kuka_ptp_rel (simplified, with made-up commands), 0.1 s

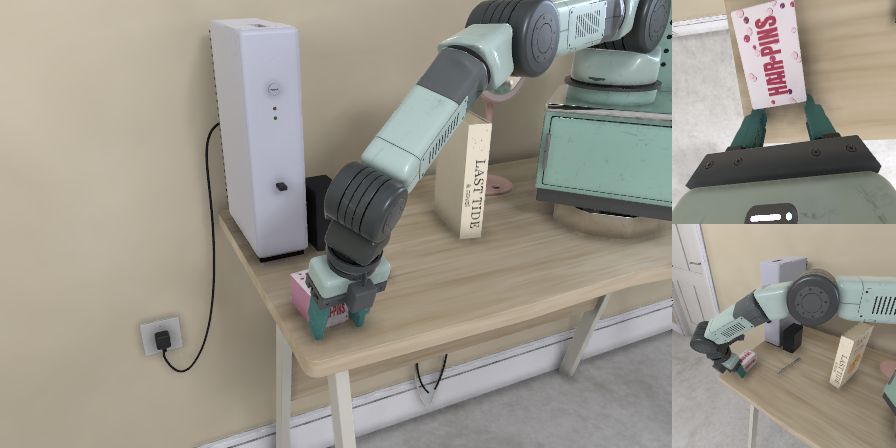R joints 20 85 4 39 -26 64 -61, 578 -304 18, -20 -29 -93, -82 57 0, 53. Camera 1153 4 464, -80 -43 -42, -46 89 -2

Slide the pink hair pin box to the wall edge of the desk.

GRIP(50.1)
